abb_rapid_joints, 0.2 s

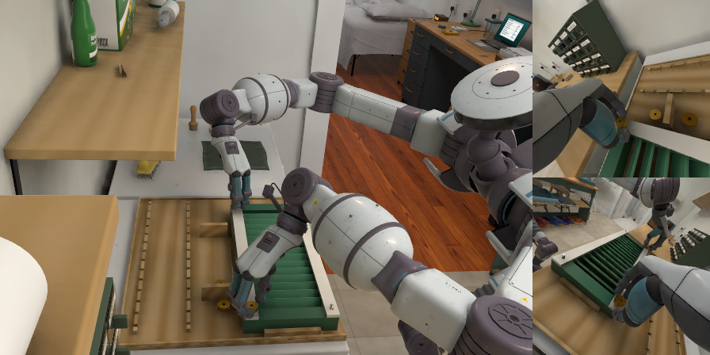R joints 131 49 -88 91 128 -76 -62, 746 -170 78, -2 4 -100, -19 98 5, 30, tips 21 33 153, 34 83 155, 9 84 155. L joints 134 51 -89 117 59 -105 103, 743 239 80, 2 3 -100, -73 -68 -4, 27, tips 22 -35 153, 33 -82 154, 9 -83 155. Torso joints 269. Base. Camera 873 1059 825, -14 -87 -48, -99 12 7
T_ROB_R: MoveAbsJ [130.8,49.5,-87.7,90.6,127.5,-75.9,-62.2], vmax, fine, tool0;
T_ROB_R: g_MoveTo 29.9;
T_ROB_R: Set_thumb [21.3,33.2,152.9];
T_ROB_R: Set_index [33.7,83.2,155.0];
T_ROB_R: Set_middle [8.9,83.7,154.8];
T_ROB_L: MoveAbsJ [133.7,50.6,-89.3,117.0,58.7,-105.2,102.7], vmax, fine, tool0;
T_ROB_L: g_MoveTo 27.2;
T_ROB_L: Set_thumb [22.2,-35.1,152.7];
T_ROB_L: Set_index [33.4,-82.1,153.9];
T_ROB_L: Set_middle [8.5,-83.4,154.6];
Set_torso [269.1];
Set_base [0.0,0.0,0.0];

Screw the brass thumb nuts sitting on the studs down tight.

T_ROB_R: MoveAbsJ [130.7,49.8,-87.5,90.9,127.7,-75.4,-61.9], vmax, fine, tool0;
T_ROB_R: g_MoveTo 21.2;
T_ROB_R: Set_thumb [21.3,37.2,153.9];
T_ROB_R: Set_index [33.7,77.2,155.0];
T_ROB_R: Set_middle [8.9,77.7,154.8];
T_ROB_L: MoveAbsJ [133.8,50.5,-89.4,117.2,58.5,-105.7,102.7], vmax, fine, tool0;
T_ROB_L: g_MoveTo 24.9;
T_ROB_L: Set_thumb [21.2,-38.1,153.7];
T_ROB_L: Set_index [33.4,-84.1,154.9];
T_ROB_L: Set_middle [9.5,-83.4,154.6];
Set_base [-0.1,0.0,0.0];
